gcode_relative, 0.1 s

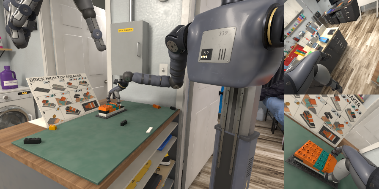R 222 -657 73, 2 -1 -100, 45 -90 2, 60, tips 15 9 125, 24 83 125, 6 83 125, -10 43 57, -21 41 51. L 606 54 398, 0 0 -100, -100 0 0, 96, tips 15 12 123, 21 -106 124, 4 -106 125, -13 -107 122, -28 -104 102. Base. Camera 651 352 371, -54 -82 -21, -84 54 2

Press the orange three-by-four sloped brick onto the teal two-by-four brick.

T1 G91 G1 X-0.5 Y0.4 Z-0.6 A-0.1 B0.2 C0.0 S44.7
T1 M100 (thumb) -0.9 -5.0 0.0
T1 M100 (index) 0.4 2.0 0.0
T1 M100 (middle) 0.0 3.6 0.5
T1 M100 (ring) 0.1 0.0 -1.0
